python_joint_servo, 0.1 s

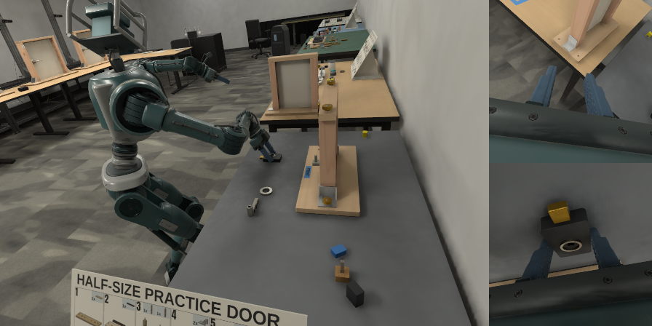R joints 58 22 -81 85 32 -93 -75, 533 -142 758, 37 -34 -87, 67 74 0, 52. L joints 106 77 -104 125 51 -52 57, 524 305 1031, 82 -8 -57, -10 -100 1, 39. Torso joints 354. Base. Camera 38 -1207 1378, 28 83 -48, 91 -39 -14
right.servo_j([1.016, 0.384, -1.406, 1.489, 0.562, -1.615, -1.308])
right.gripper.move(0.052)
left.servo_j([1.852, 1.352, -1.807, 2.176, 0.887, -0.901, 0.997])
left.gripper.move(0.039)
torso.move(0.354)
base.move(0.000, 0.000, 0.000)

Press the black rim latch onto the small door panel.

right.gripper.move(0.042)
